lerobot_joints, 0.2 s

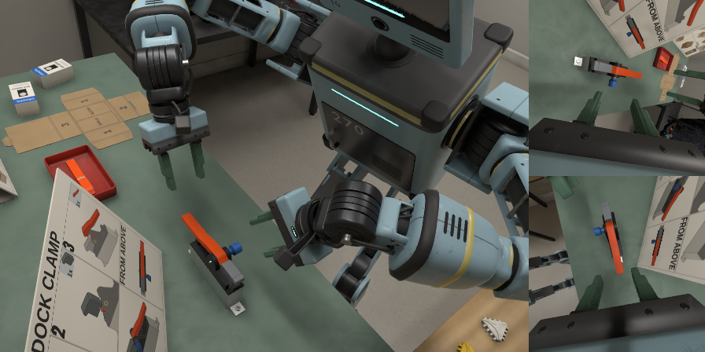R joints 151 36 -114 94 -56 67 148, 548 -136 202, 5 33 -94, 99 -17 -1, 50. L joints 126 39 -86 101 111 -60 53, 529 54 187, 6 -62 -78, -14 -78 61, 50. Torso joints 356. Base. Camera 910 318 772, -58 -43 -69, -68 73 11
{"right_j1.pos": 151.2, "right_j2.pos": 36.3, "right_j3.pos": -114.4, "right_j4.pos": 94.2, "right_j5.pos": -55.6, "right_j6.pos": 66.8, "right_j7.pos": 148.4, "right_grip.pos": 45, "left_j1.pos": 126.0, "left_j2.pos": 39.2, "left_j3.pos": -86.3, "left_j4.pos": 101.3, "left_j5.pos": 110.7, "left_j6.pos": -60.4, "left_j7.pos": 52.6, "left_grip.pos": 46, "t1.pos": 355.7, "forward.pos": 0.0, "left.pos": 0.0, "turn_left.pos": 0.0}

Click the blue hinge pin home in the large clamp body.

{"right_j1.pos": 151.4, "right_j2.pos": 36.3, "right_j3.pos": -114.3, "right_j4.pos": 94.6, "right_j5.pos": -55.6, "right_j6.pos": 66.7, "right_j7.pos": 148.8, "right_grip.pos": 45, "left_j1.pos": 126.0, "left_j2.pos": 39.2, "left_j3.pos": -86.4, "left_j4.pos": 101.4, "left_j5.pos": 110.6, "left_j6.pos": -60.4, "left_j7.pos": 52.6, "left_grip.pos": 46, "t1.pos": 355.7, "forward.pos": -0.1, "left.pos": 0.0, "turn_left.pos": 0.0}
